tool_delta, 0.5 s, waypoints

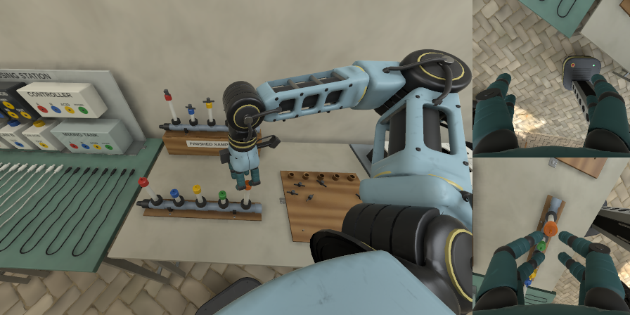R 18 366 262, 3 100 1, 32 0 -95, 21, tips 19 -19 131, 19 18 131, -19 18 131, -19 -18 131. L -462 321 -24, 0 100 0, 87 0 49, 112, tips 19 66 131, 19 -66 131, -19 -66 131, -19 66 131. Base. Head -29 47. Camera 1389, 0 73 68, 100 0 0

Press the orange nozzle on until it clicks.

R499499504500497502501t500500500i500501500m500500500r500499500 L500499500500500500500 B500499500 E500500
